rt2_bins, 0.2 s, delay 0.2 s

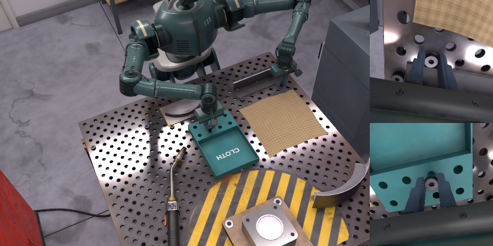R 477 -104 917, 0 -1 -100, 1 -100 1, 21. L 360 315 864, 0 -1 -100, 1 -100 1, 21. Base. Camera 1464 -525 2322, -59 19 -79, 39 92 -8

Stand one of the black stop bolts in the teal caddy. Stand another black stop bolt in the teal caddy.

0 128 128 125 128 128 128 177 130 121 147 128 128 128 221 128 128 128
